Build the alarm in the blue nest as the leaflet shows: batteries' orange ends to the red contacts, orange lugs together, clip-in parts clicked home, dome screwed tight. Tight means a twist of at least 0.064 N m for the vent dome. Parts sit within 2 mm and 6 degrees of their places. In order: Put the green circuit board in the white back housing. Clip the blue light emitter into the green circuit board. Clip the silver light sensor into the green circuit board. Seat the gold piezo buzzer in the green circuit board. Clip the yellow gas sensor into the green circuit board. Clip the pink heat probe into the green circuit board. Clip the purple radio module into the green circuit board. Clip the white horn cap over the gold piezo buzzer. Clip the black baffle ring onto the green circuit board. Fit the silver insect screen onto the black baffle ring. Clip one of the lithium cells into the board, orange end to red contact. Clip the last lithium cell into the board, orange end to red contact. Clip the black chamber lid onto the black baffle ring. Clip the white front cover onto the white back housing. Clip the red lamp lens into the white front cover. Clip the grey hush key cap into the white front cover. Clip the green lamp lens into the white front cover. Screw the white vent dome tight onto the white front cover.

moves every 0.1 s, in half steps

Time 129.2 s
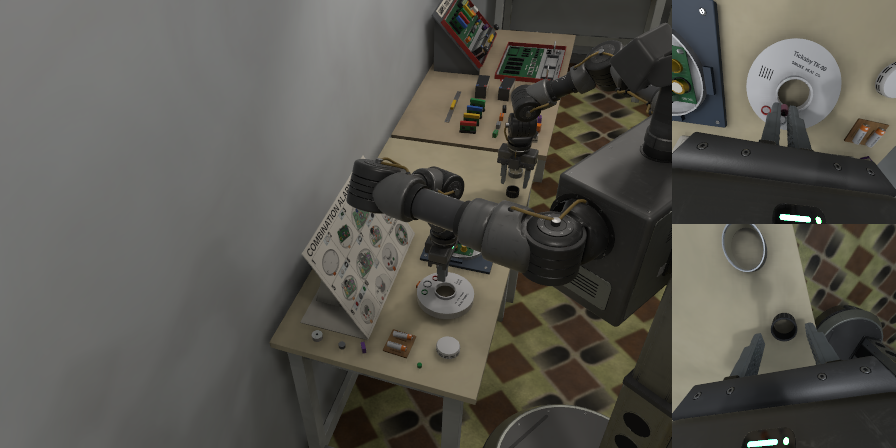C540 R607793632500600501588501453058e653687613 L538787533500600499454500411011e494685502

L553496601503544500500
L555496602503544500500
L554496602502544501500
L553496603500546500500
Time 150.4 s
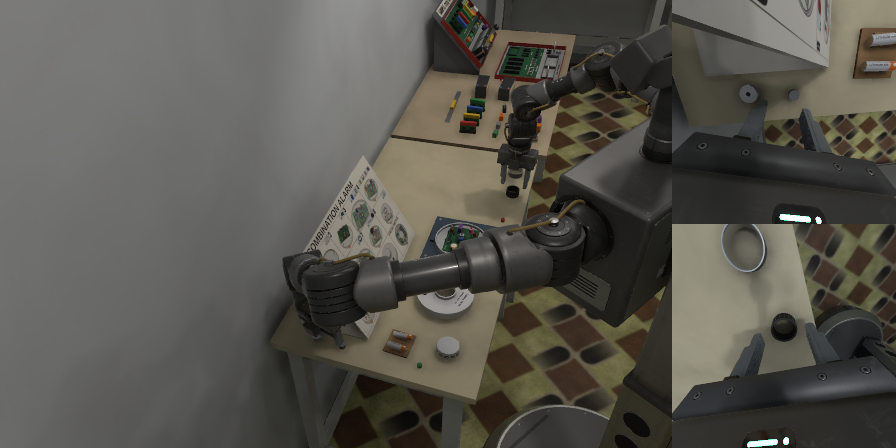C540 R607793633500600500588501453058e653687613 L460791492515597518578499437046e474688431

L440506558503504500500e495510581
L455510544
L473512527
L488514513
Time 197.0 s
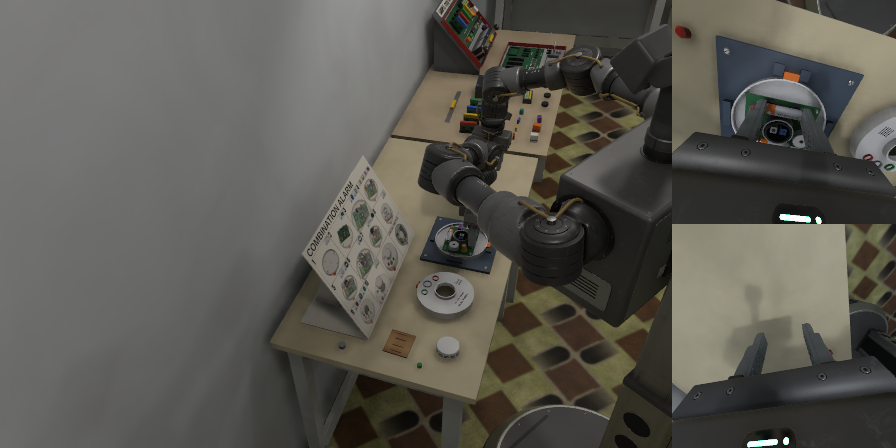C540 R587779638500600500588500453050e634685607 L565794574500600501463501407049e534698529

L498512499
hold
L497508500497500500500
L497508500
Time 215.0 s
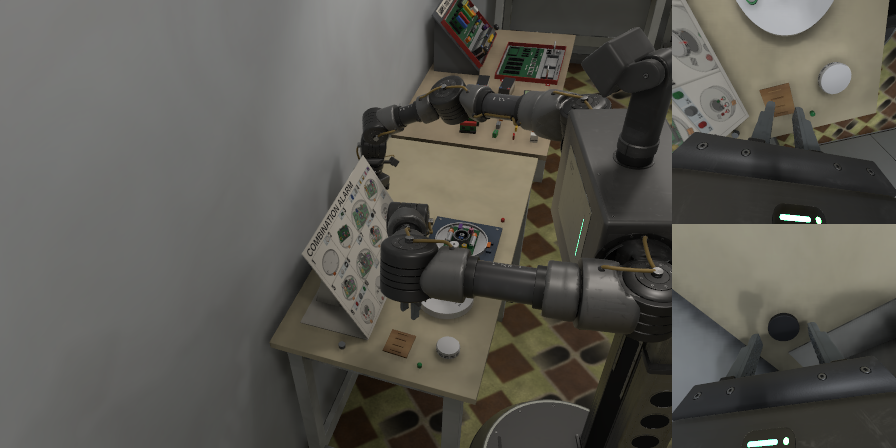C540 R491797620488599488572500430064e551700608 L511778495500600500561500421026e506684440

R498524499
R500516500
R500506500
hold
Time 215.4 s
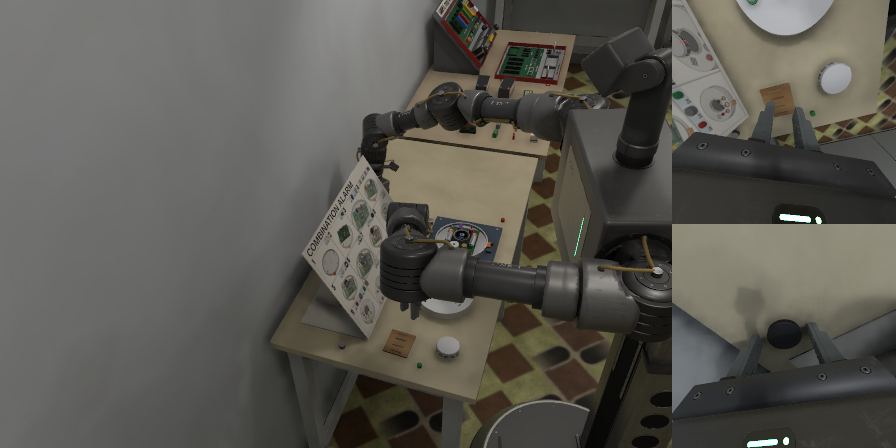C540 R491801620488599488572500430064e550703606 L511778495500600500561500421026e506684440

hold
R500500500499500502472
hold
hold
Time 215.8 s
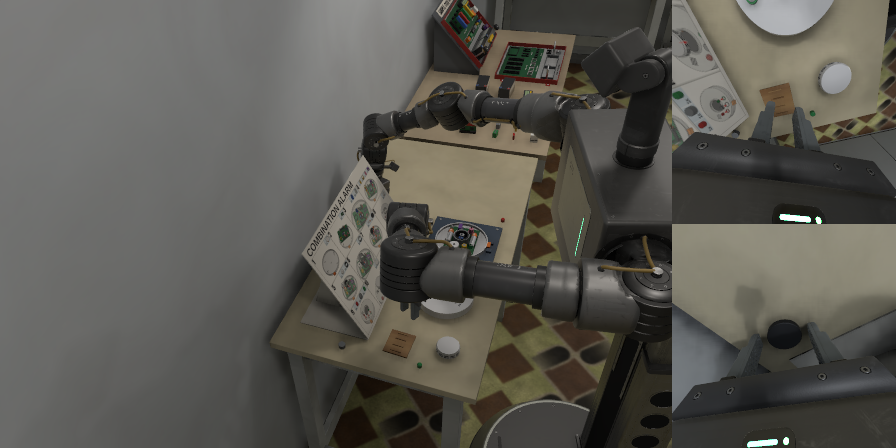C540 R491801620488598487572500430056e550703606 L511778495500600500561500421026e506684440

hold
hold
hold
hold
hold
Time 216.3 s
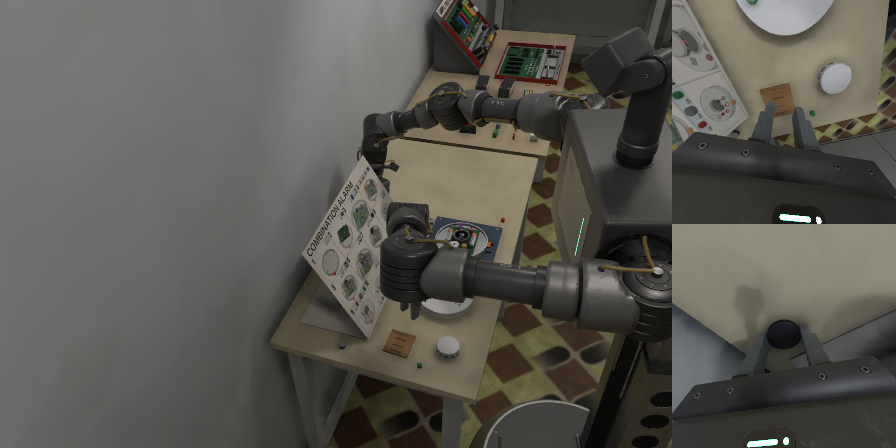C540 R491801620488598487572500430044e550703606 L511778495500600500561500421026e506684440

R503488500
R507474500
R529462501e541460545
R556460501
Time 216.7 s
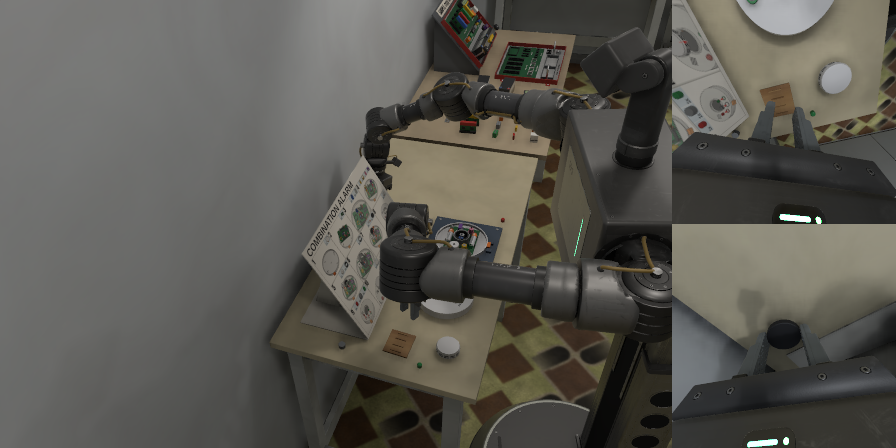C540 R495796620488598488572500430044e554699611 L511779495500600500561500421026e506684440

R588468498
R606478491
R609484473
R605486455
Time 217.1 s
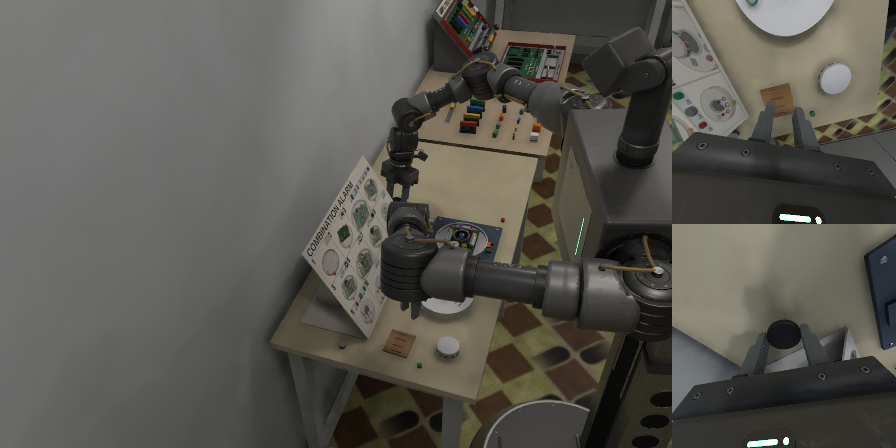C540 R515791617487598488572501430044e575693625 L512778495500600500561500421026e506684440

R598486438
R590486427498498499500e571482525
R583486420
R581486416
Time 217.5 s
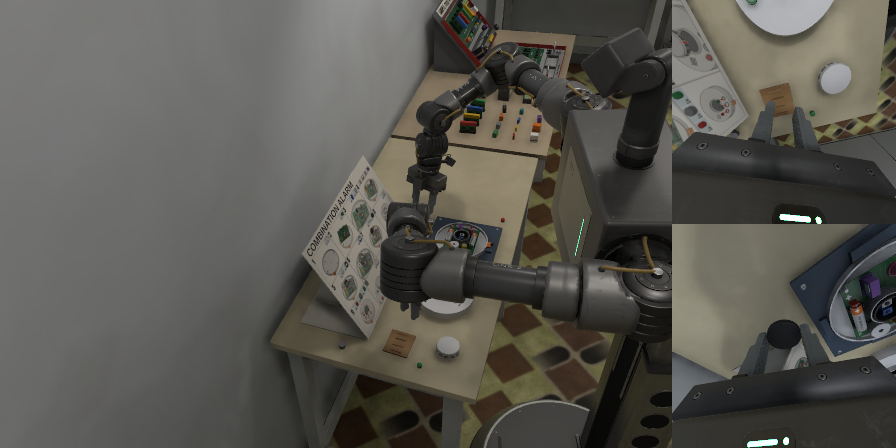C540 R533788602487598488572501431044e591690631 L511778495500600500561500421026e506684440

R580488415
R578486413
R571488420
R567490425498498499500
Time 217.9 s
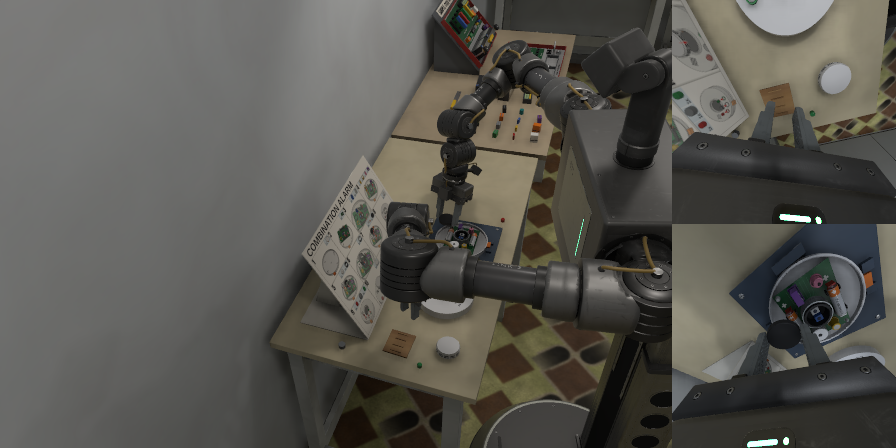C540 R549786586487598488572501431044e597690632 L511778495500600500561500421026e506684440

R554498440
R541506453
R524512473
R511516488
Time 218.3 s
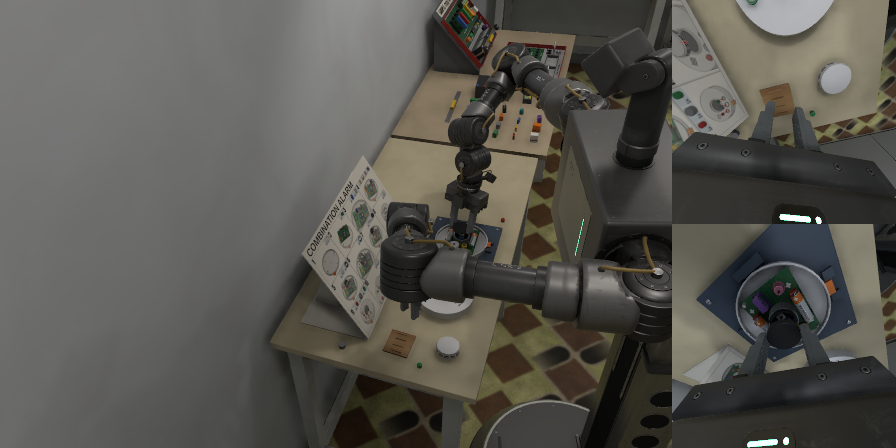C540 R556787578488598487573500431044e597691632 L511778495500600500561500421026e506684440

hold
R501504498
hold
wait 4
R500508500501500498500
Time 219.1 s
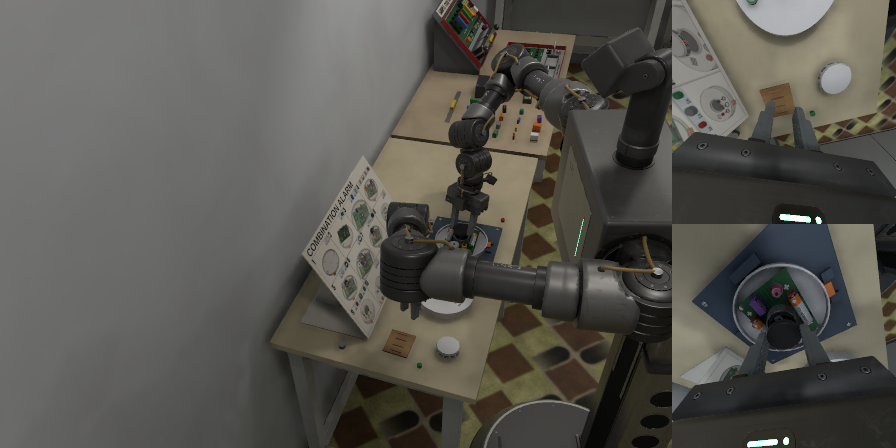C540 R556788577488598487573500431044e597692632 L511778495500600500561500421026e506684440

R500514503
R500514503501498498500
R499510502
R498508499
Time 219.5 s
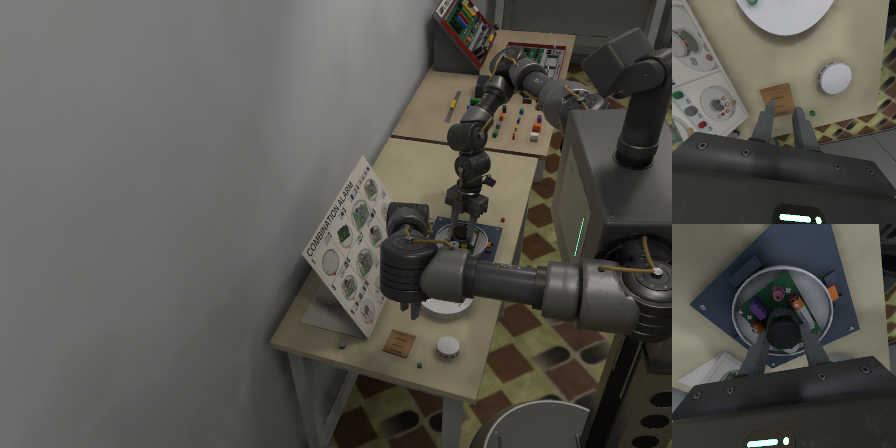C540 R556791578489599487573499432044e595693631 L511778495500600500561500421026e506684440

R500508500
R500506500
R500506500
R500506500
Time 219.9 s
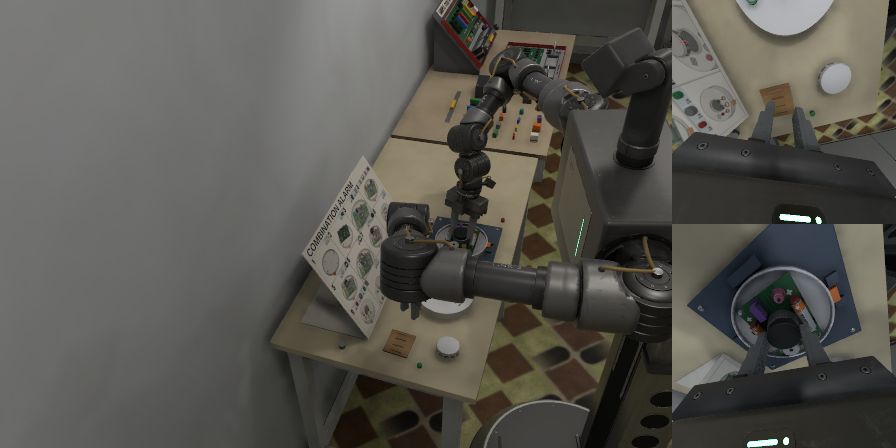C540 R556792578489599487573500432044e595694631 L511778495500600500561500421026e506684440

hold
hold
R500508500
R498512499
R498516499e488502496
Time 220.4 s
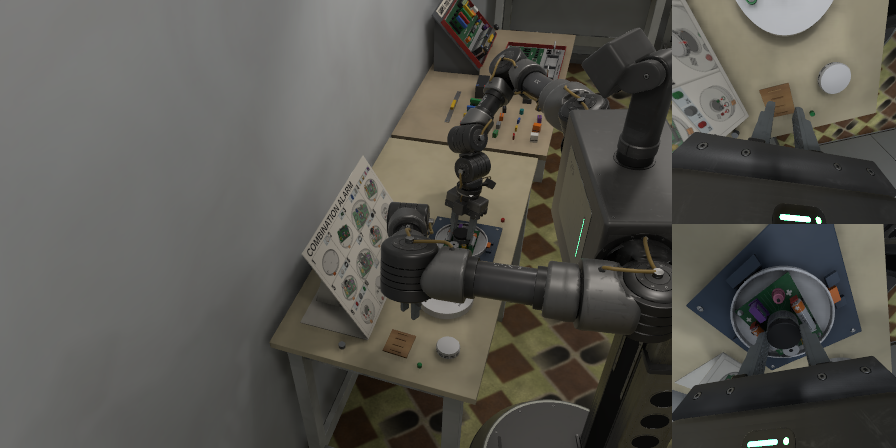C540 R556792578489599487573500432044e595694631 L512778495500600500561500421026e506684440

R498518499
hold
R498516499
R500508500
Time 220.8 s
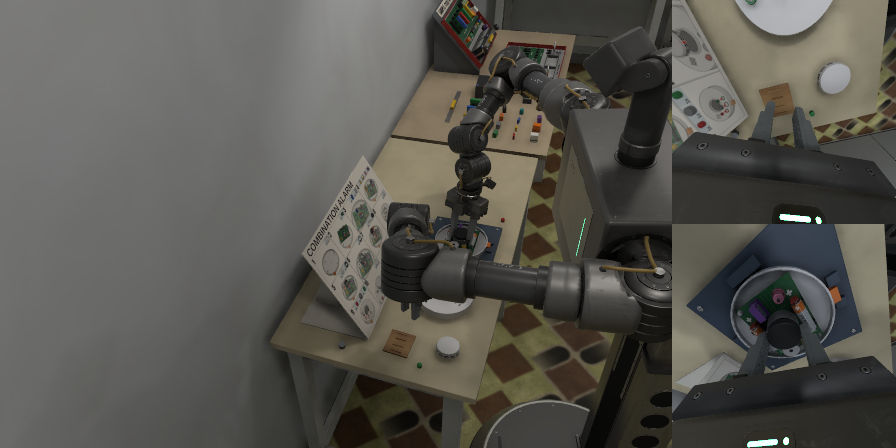C540 R556792577488599488573500432044e595693631 L512778494500600500561500421026e506684440

R500502500
R500498500
R500494500
hold
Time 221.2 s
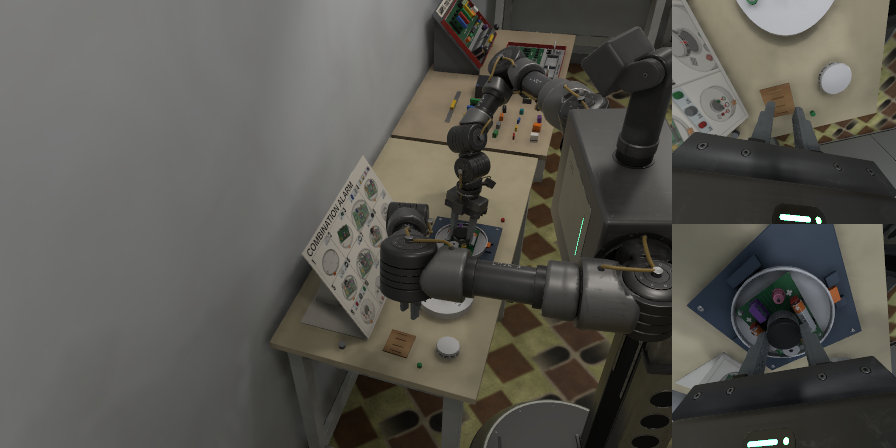C540 R556792578489599487573499432044e595693631 L511778495500600500561500421026e506684440

hold
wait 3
R500502500
R498504499
R498504499
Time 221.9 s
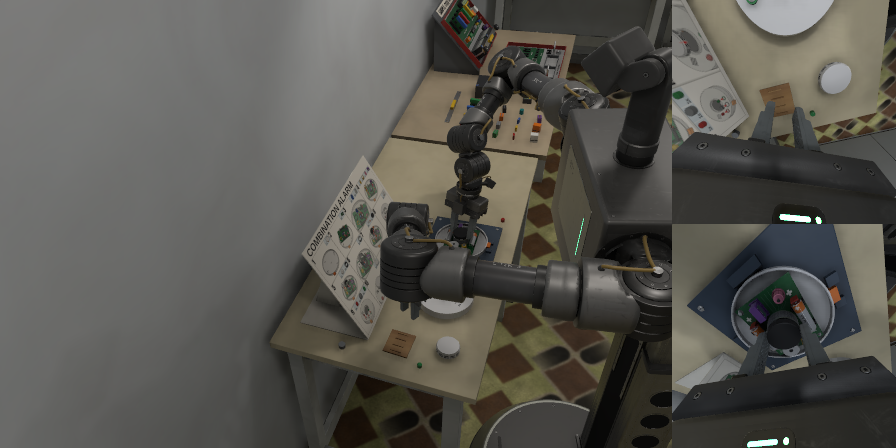C540 R556792578489599487573499432044e595693631 L511778495500600500561500421026e506684440

R500504500500500500511
hold
R500502500
hold
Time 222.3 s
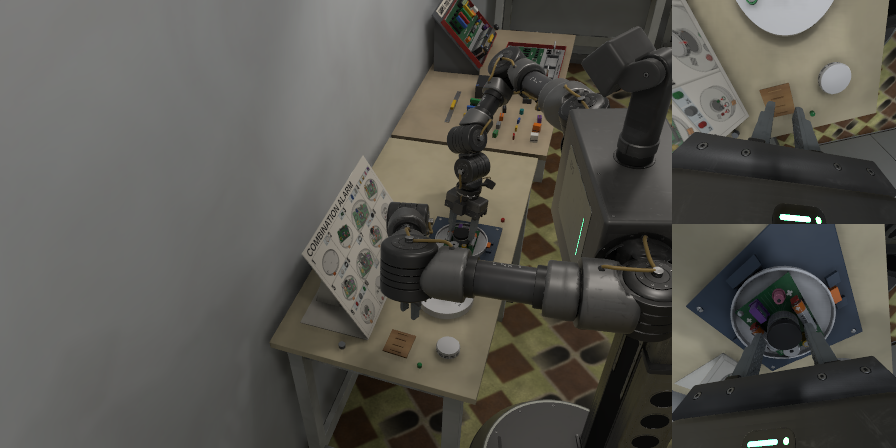C540 R556793578489599487573499432055e595693631 L511778495500600500561500421026e506684440

hold
hold
R500492500
R498480499502502501500
R492462494
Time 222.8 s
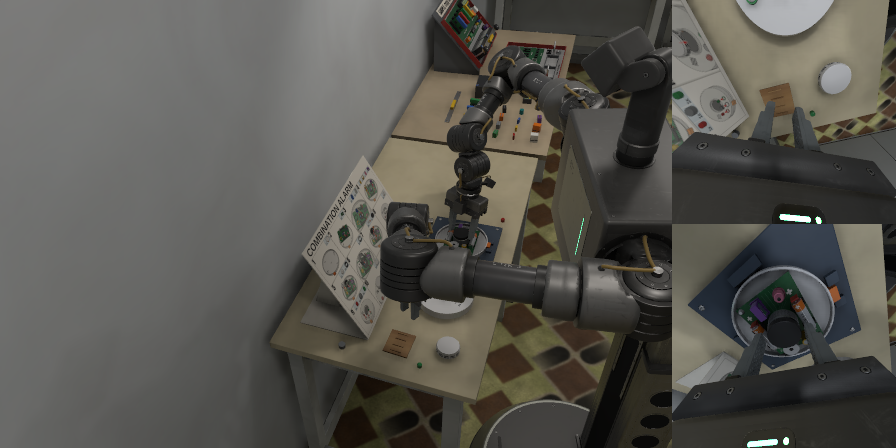C540 R556791578489599488573500432055e595693631 L511778495500600500561500421026e506684440

R482452484504500498500
R461458469506500495500
R438470452509500491500
R425480443510500490500e359494449
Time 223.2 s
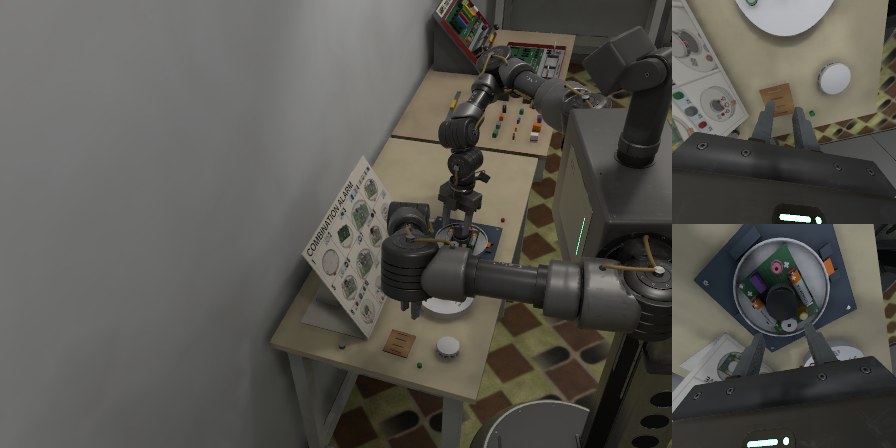C540 R549782572491599491573500431055e582691628 L512778495500600500561500421026e506684440

R422484443510500490500
R433488449509500491500e384482438
R444490454508500493500e403474439
R456492465506500495500e424478445
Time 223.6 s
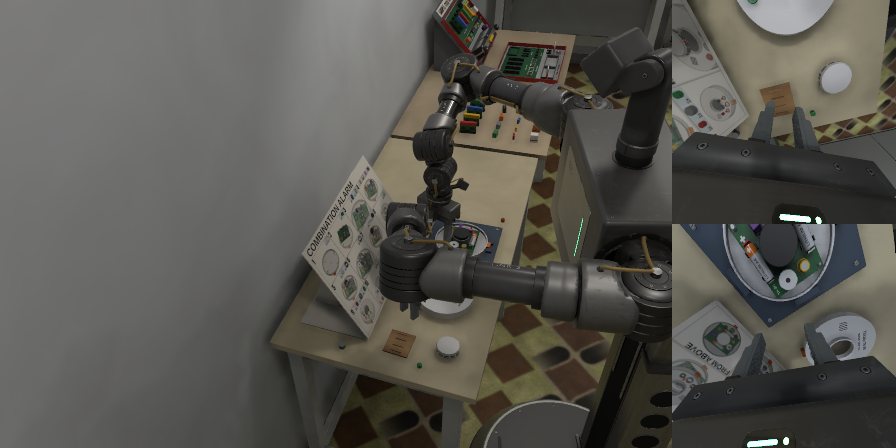C540 R535780561497600497573500431055e557688615 L511778495500600500561500421026e506684440

R466494472505500496500e446484458
R476496482504500498500e465492470
R484496488e477490478
R494498495501498498500e487490488
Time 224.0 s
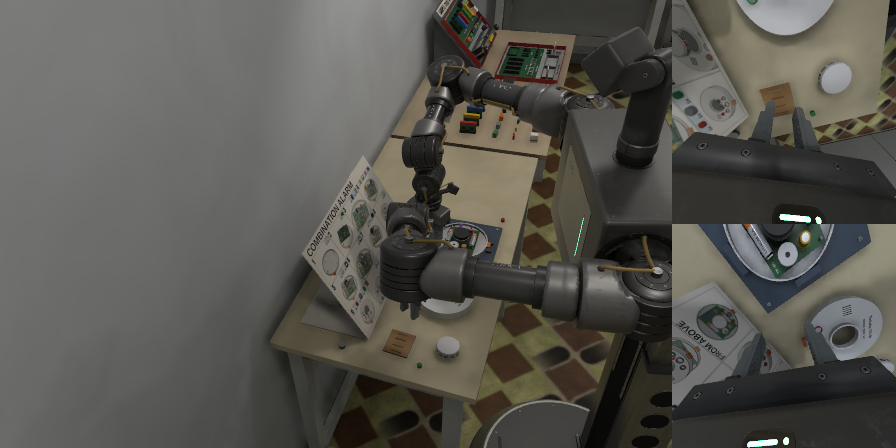C540 R529779557499600500573501431055e549685608 L511779495500600500561500421026e506684440

hold
R500500500500500500500
hold
hold
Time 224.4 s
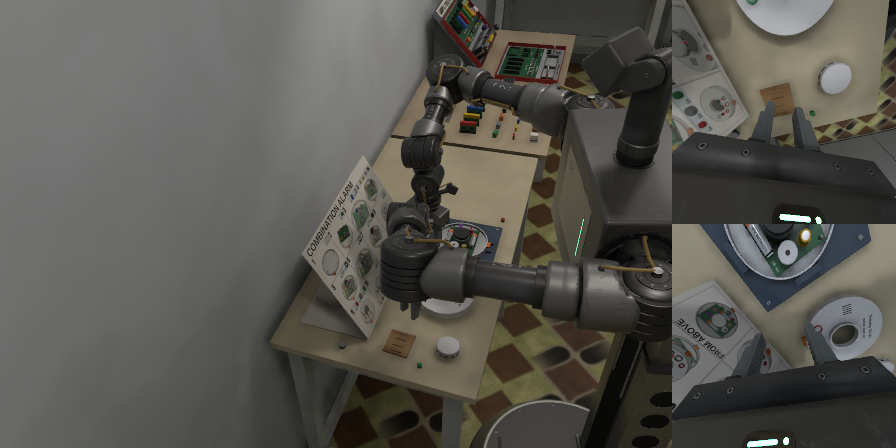C540 R529779557500600500573501432055e548684608 L511778495500600500561500421026e506684440

B499500498
B498500490
B496500478
R503500502 B494500465
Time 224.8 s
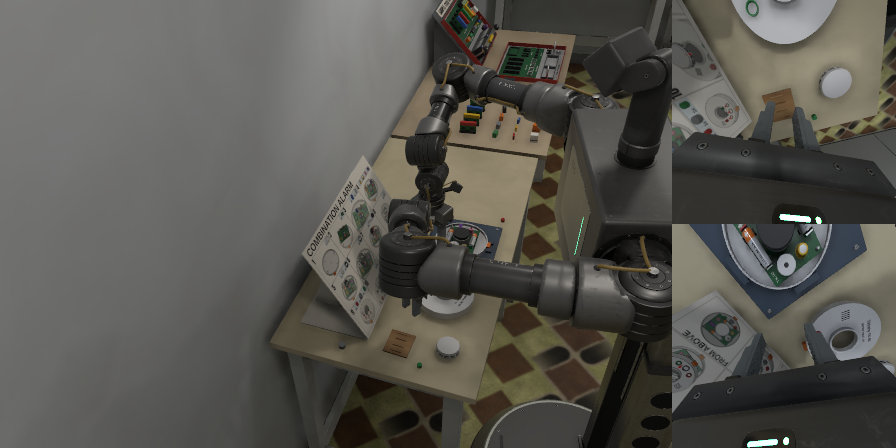C540 R533779560500600501570500429055e553684610 L513779499500600500558500418026e506684443

R505500503 L502498504 B491500455
B489501444
L503498502 B487501436
B486501430
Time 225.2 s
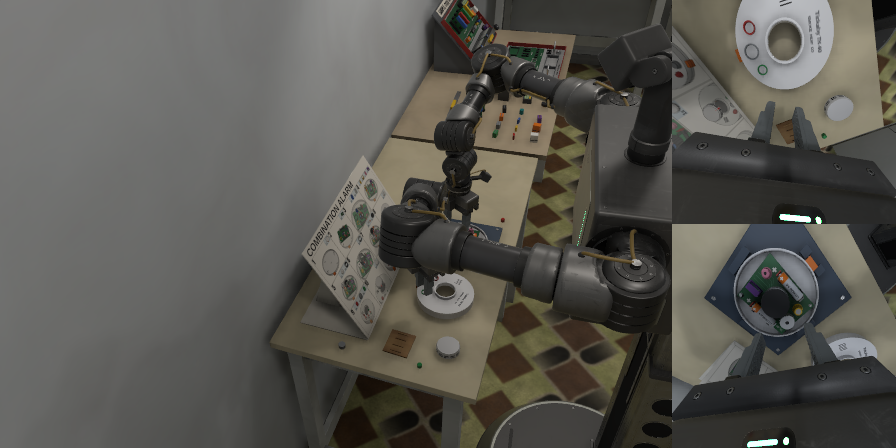C540 R555779573500600500557500418055e579684618 L524778516500600500543500410026e508684461

L502500501 B485501425
R502498501 B485501422
R502500501 B484501420
B484501420
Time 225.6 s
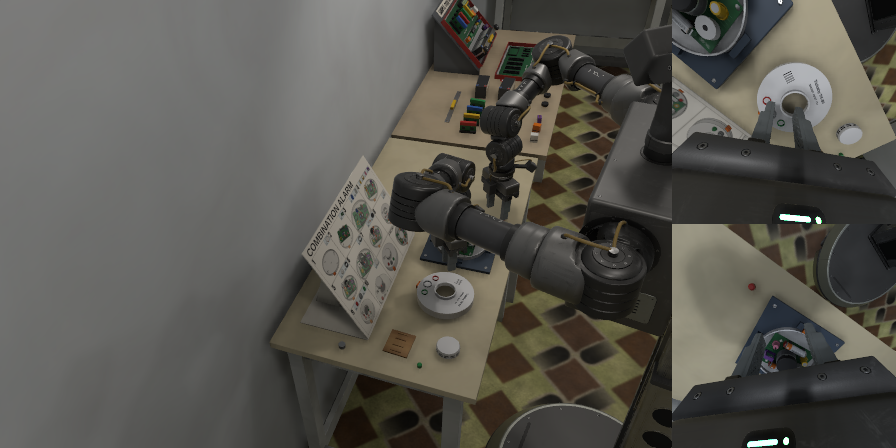C540 R586779585500600500537500407055e620684623 L543778536500600500521500402026e514684485

B484501421
R500498498 B485501424
B486501429
B488501437
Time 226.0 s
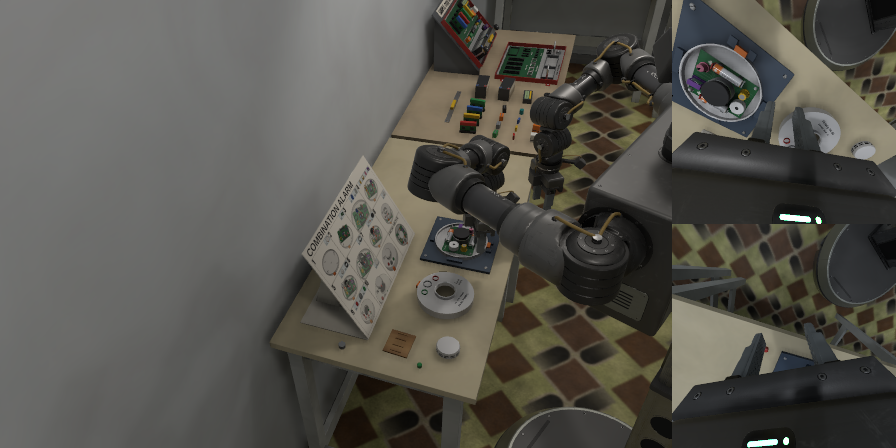C540 R618779588500600500516500401055e660684618 L565778550500600500500500400026e526684508

B489501445
R496500498 B491501454
L498500498 B493500465
B495500477
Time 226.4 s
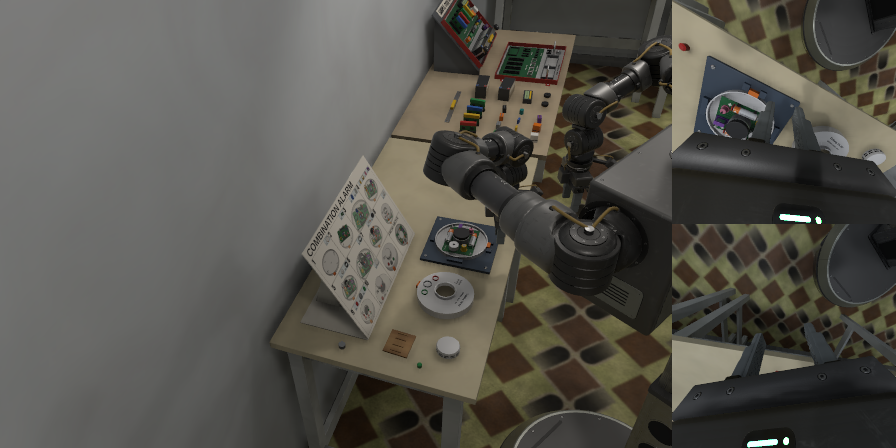C540 R635779587500600501503501400055e683684610 L579778556500600500487500401026e536684520

R496500501 L496500499 B498500488
R494500501 L496500499
hold
hold
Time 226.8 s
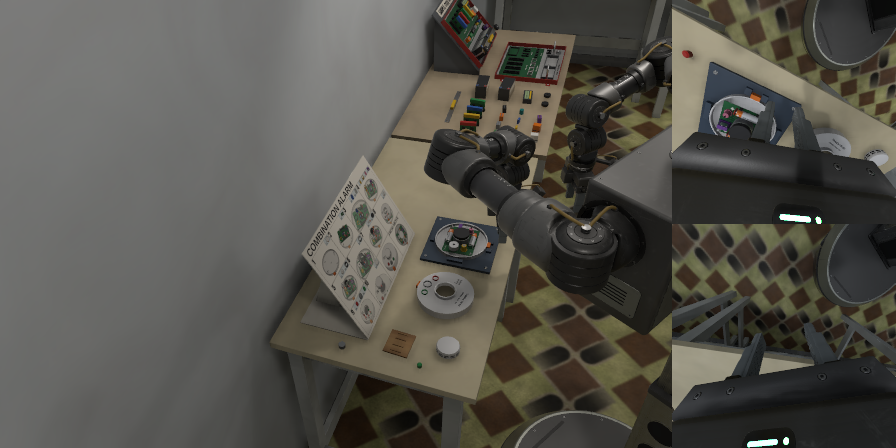C540 R636779587500600500502500400055e687684609 L580778556500600500486500401026e537684521

hold
hold
E504500
E522502
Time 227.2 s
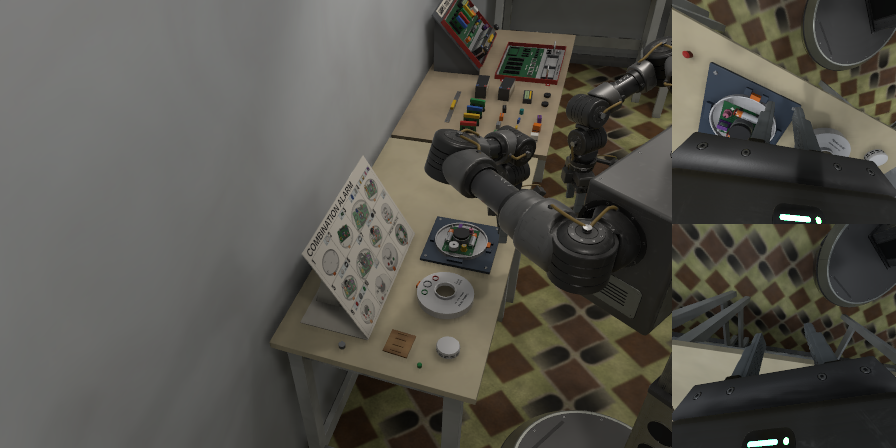C540 R637779587500600501502501400055e686684609 L580778556500600500486500401026e537684521

E553503
E588505
E617507
E633508
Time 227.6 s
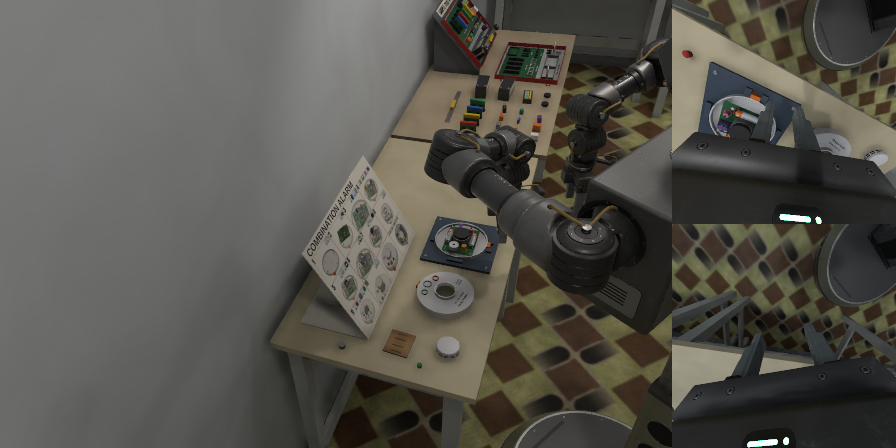C540 R636779587500600501502500400055e686684609 L580778556500600500486500401026e537684521

E633508
E616506
E585505
hold
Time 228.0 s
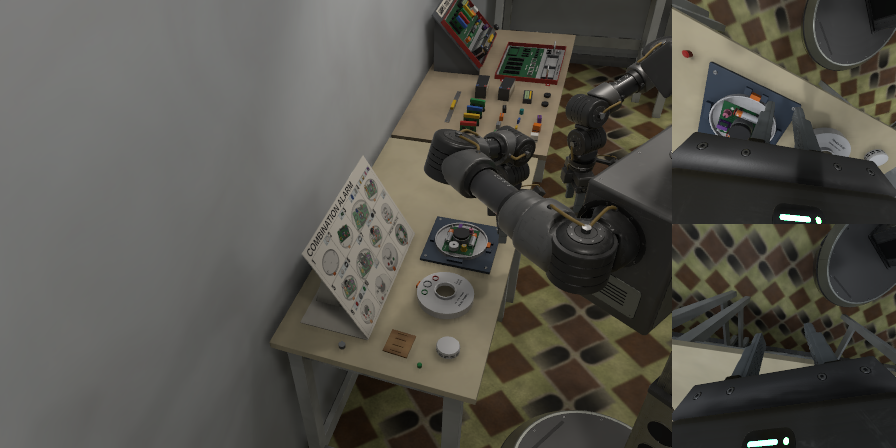C540 R636779587500600500502500400055e686684609 L580778556500600500486500401026e537684521

hold
hold
hold
hold
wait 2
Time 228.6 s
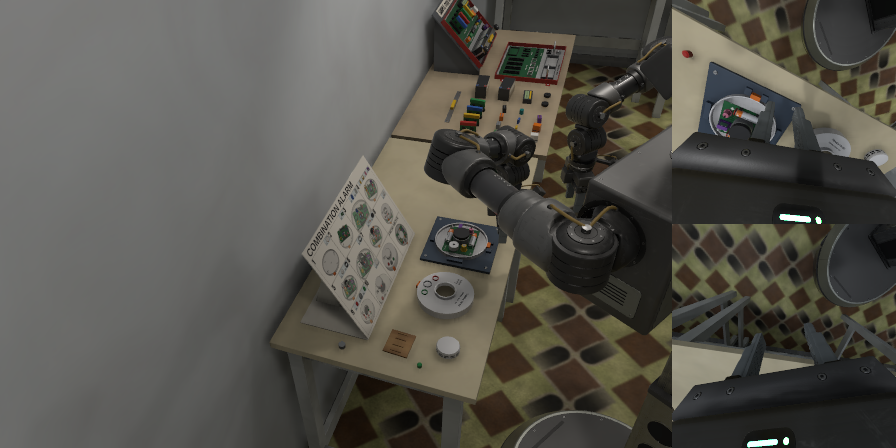C540 R636779587500600501502500400055e686684609 L580778556500600500486500401026e537684521

R493500507500500500475 L493502493500500500540
R484500521 L481504486500500500540
R471500541 L459508471500500500540
R457498561 L441512458500500500540
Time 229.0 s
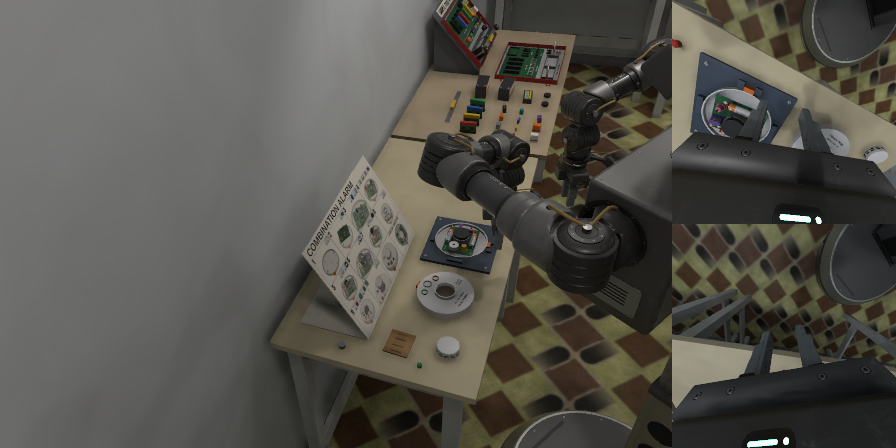C540 R633779593500600500502500400030e685684609 L574779552500600500486500401051e533685519

R445498577 L424518447500500500532
R437498586500498500500 L415520439
R440498586e445492499 L411520435
R445498580e447494496 L411520435
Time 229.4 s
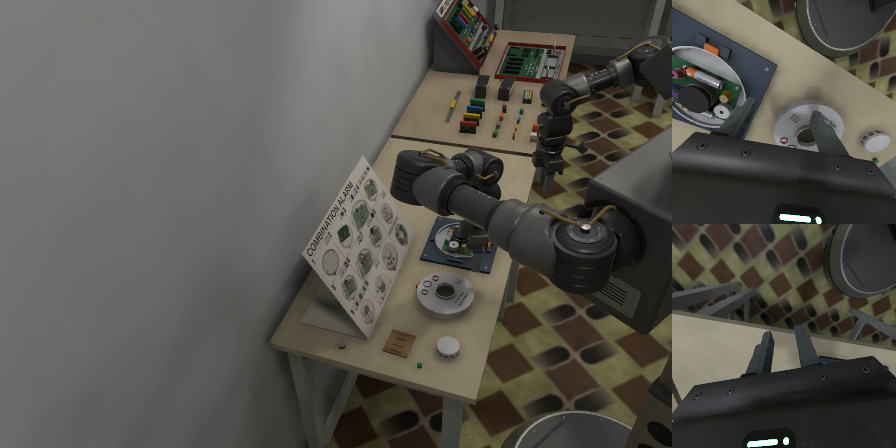C540 R621779610500600500503500400030e676684609 L557783540500600500486500401076e517686508

R455498567e450496496 L415518439e432498435
R466500550e461502495 L426516445
R478500534e476500494 L441516458
R487502521e481500497 L455518466500500500500
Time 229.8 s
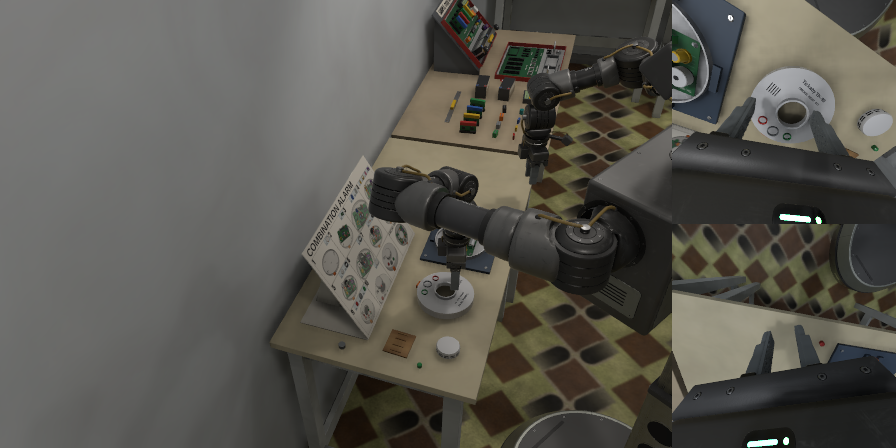C540 R614779619500600500503500400030e668683608 L543787530500600500486500401076e505687496

L473516479
R499500504 L485514490
L496510496
hold
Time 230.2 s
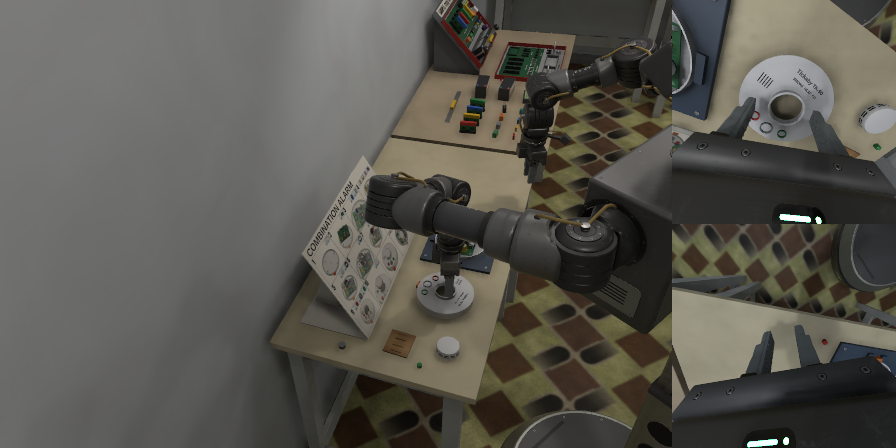C540 R614779620500600500503500400030e667683608 L540790528500600500486500401076e502688492

hold
L500500500
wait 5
R501500499
R503500500
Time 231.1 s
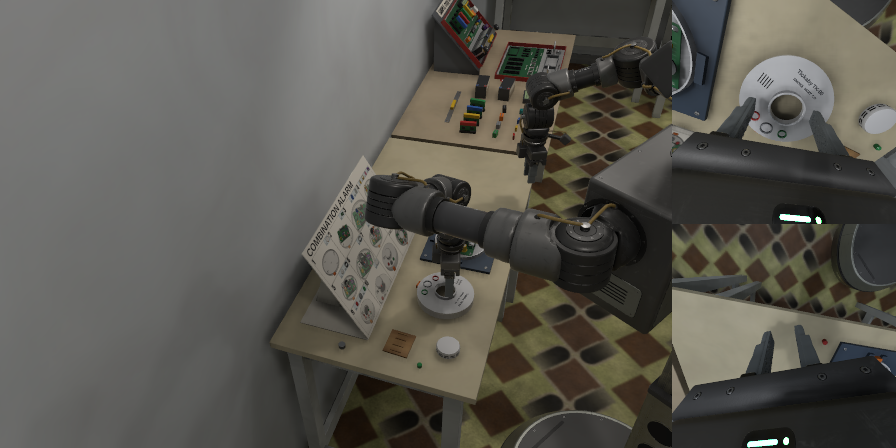C540 R614779620500600500503500400030e667683608 L540790528500600500486500401076e502688492

hold
hold
hold
L496506496
L491512495
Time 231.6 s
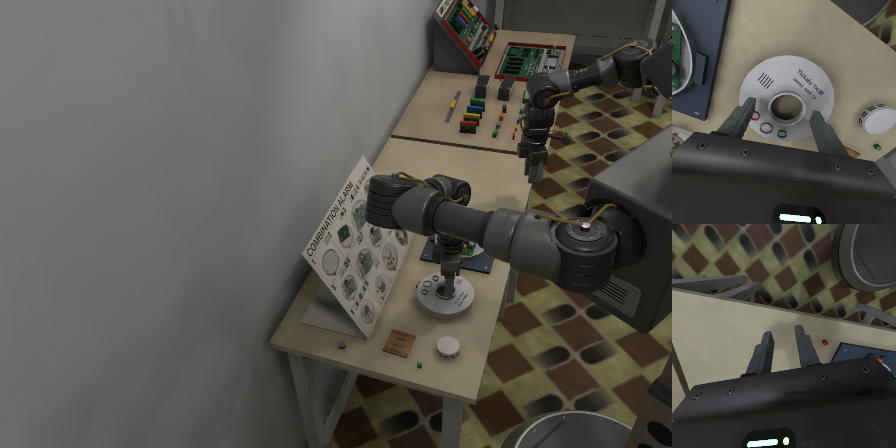C540 R614779621500600500503500400030e667683608 L540790528500600500486500401076e502689492

L488522492
L490526494
L494524495
L499518499
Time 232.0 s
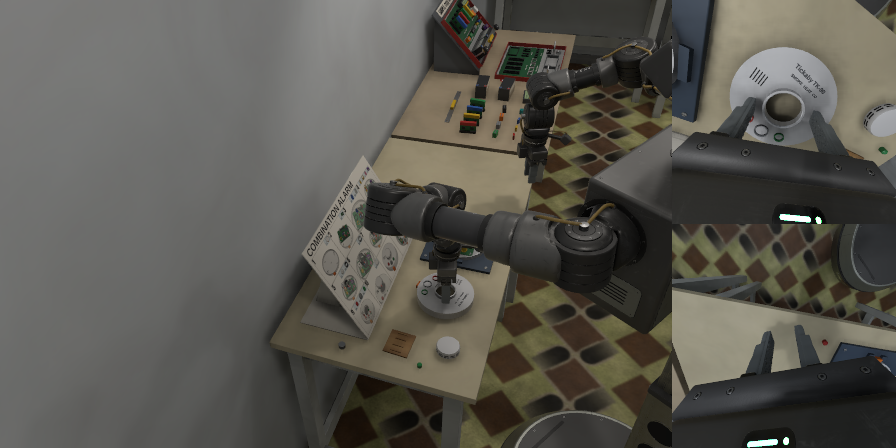C540 R614779620500600500503500400030e667683608 L538795526500600500486500401076e502692490

hold
hold
hold
L500500500500500500472
hold
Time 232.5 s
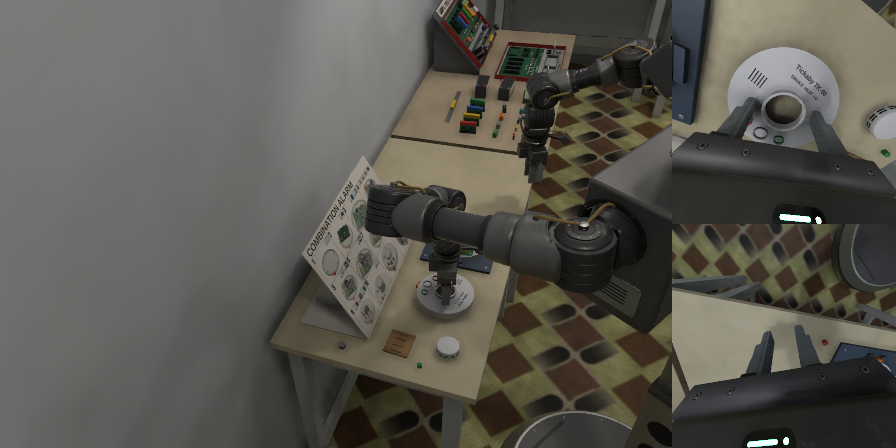C540 R614779620500600500503500400030e667683608 L538796526500600500486500401076e502693490

hold
hold
hold
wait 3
L500488500
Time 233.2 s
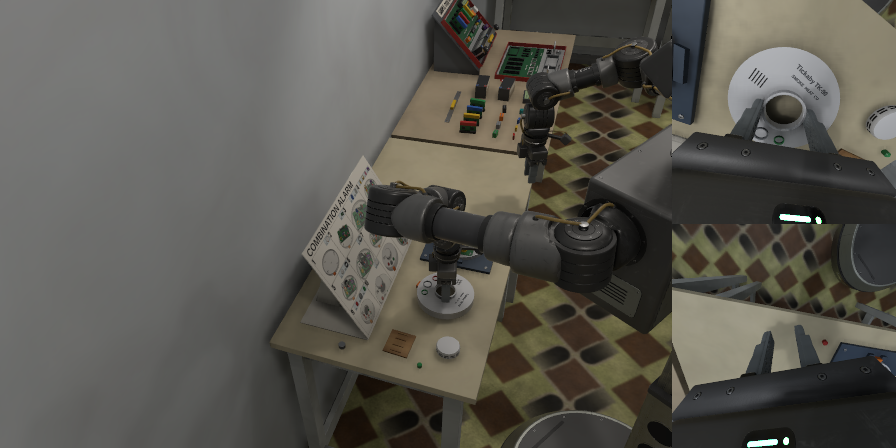C540 R614779621500600500503500400030e667683608 L538796526500600500486500401057e502693490

L500474500500502500500
L503452508500514500500
L507440519500530500500
L513446533500552500500
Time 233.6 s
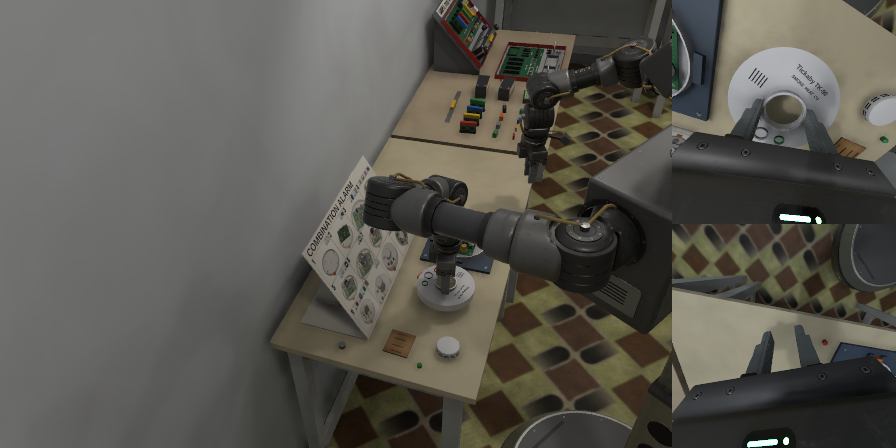C540 R614779620500600500503500400030e667683608 L539788528500600500476500403057e502687491

L517466541500568500500
L517482547500576500500
L517486550500578500500e534474543
L519488548500578500500e537472543
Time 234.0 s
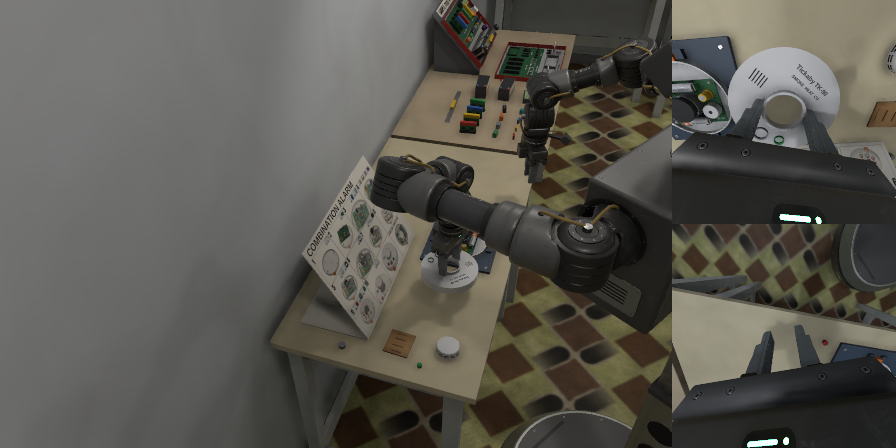C540 R614779621500600500503500400030e667683608 L542782537500600500431500427057e507681499

L520486550501578501500
L519486548501580501500
L519486548500580500500
L519488548500578500500
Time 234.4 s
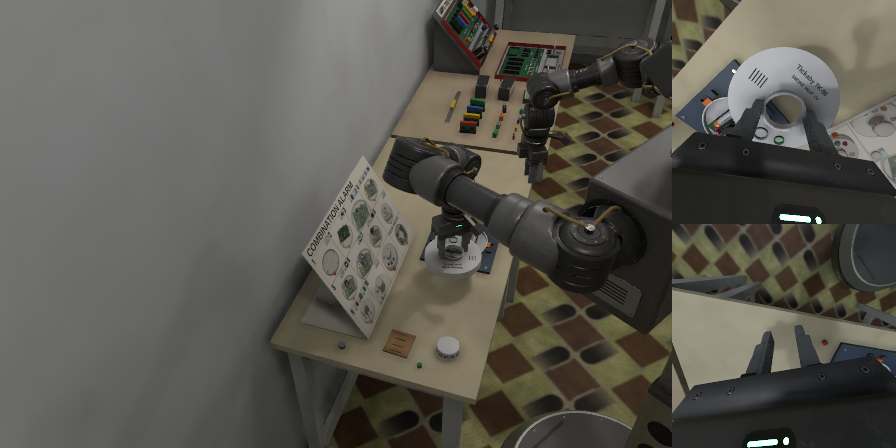C540 R614779621500600500503500400030e667683608 L546780547500600500403500475057e515676507

L519488548500578500500
L519488548501578499500
L517488547500578500500
L519488548501578501500
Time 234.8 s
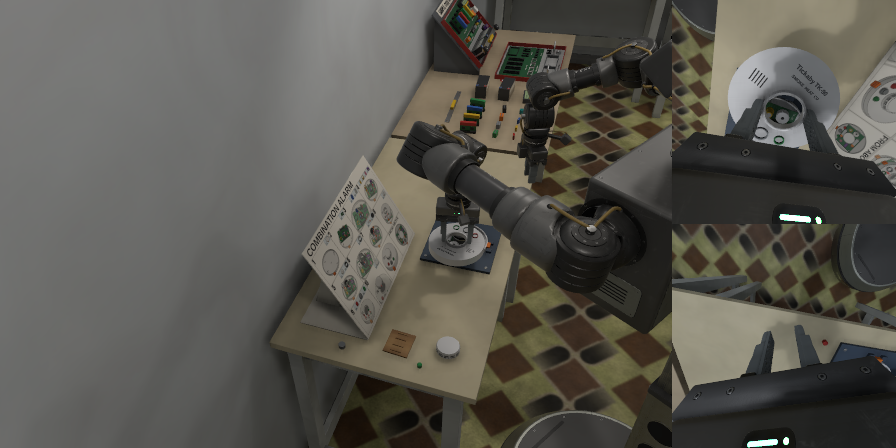C540 R614779621500600500503500400030e667683608 L550778557500600500404500529057e524673514

L519486548501578501500
L519486548501578499500e544494526
L517488547500578500500e541504523
L517488550500578500500e541510523
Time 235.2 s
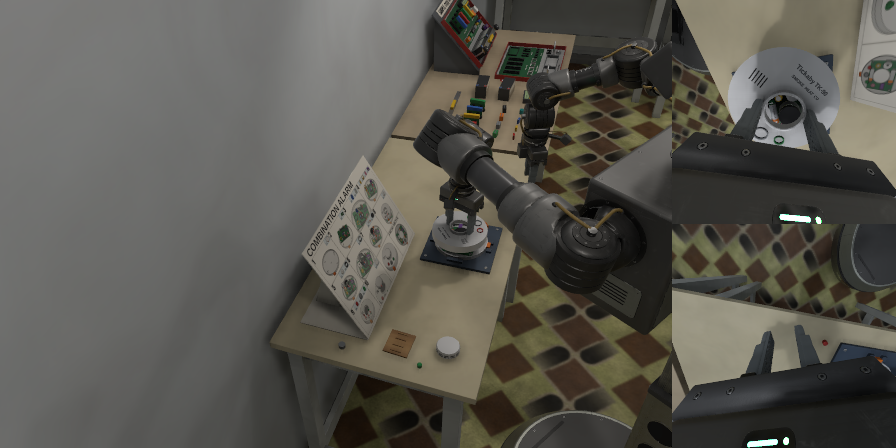C540 R614779621500600500503500400030e667683608 L553775567500600500434500575057e533671519

L519492548500578500500e545516524
L518508546500574500500e541532523
L517526541501568501500e541550520
L510542525501544501500e529552515
